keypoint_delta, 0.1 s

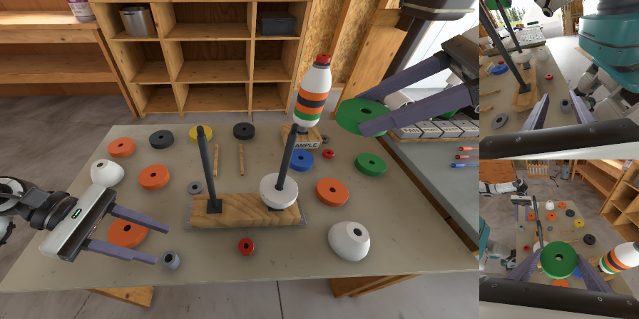R 227 186 294, -67 70 24, 33 0 94, 88. L -173 406 144, 85 50 -12, -14 0 -99, 52. Base. Head 0 46. Camera 489, 0 72 69, 100 0 0

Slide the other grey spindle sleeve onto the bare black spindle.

R465472476503499508493499486 L498502495489512492495512491
